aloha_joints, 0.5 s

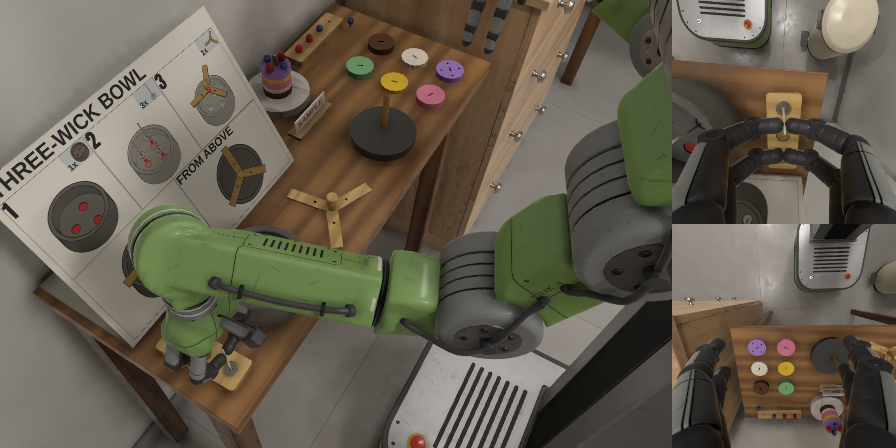R joints 27 -40 62 95 108 161 -8, 328 -321 217, 0 0 -100, 0 100 0, 126, tips 18 -74 147, 18 74 147, -18 74 147, -18 -74 147. L joints 21 -2 16 83 140 119 30, 433 335 57, 0 0 -100, -4 100 0, 0, tips 18 8 131, 18 -8 131, -18 -7 131, -18 7 131. Torso joints 845. Base. Camera 146 521 793, 28 -50 -82, -86 -51 1
[0.373, -0.034, 0.276, 1.447, 2.437, 2.078, 0.530, 0.00, 0.018, 0.008, 0.131, 0.018, -0.008, 0.131, -0.018, -0.007, 0.131, -0.018, 0.007, 0.131, 0.466, -0.700, 1.086, 1.662, 1.889, 2.815, -0.148, 1.00, 0.018, -0.074, 0.147, 0.018, 0.074, 0.147, -0.018, 0.074, 0.147, -0.018, -0.074, 0.147, 0.845, 0.000, 0.000, 0.000]

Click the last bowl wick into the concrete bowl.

[0.363, -0.086, 0.411, 1.520, 2.280, 2.331, 0.382, 0.00, 0.018, 0.007, 0.130, 0.018, -0.006, 0.130, -0.018, -0.006, 0.130, -0.018, 0.006, 0.130, 0.466, -0.700, 1.086, 1.662, 1.889, 2.815, -0.148, 1.00, 0.018, -0.074, 0.147, 0.018, 0.074, 0.147, -0.018, 0.074, 0.147, -0.018, -0.074, 0.147, 0.845, 0.000, 0.000, 0.000]
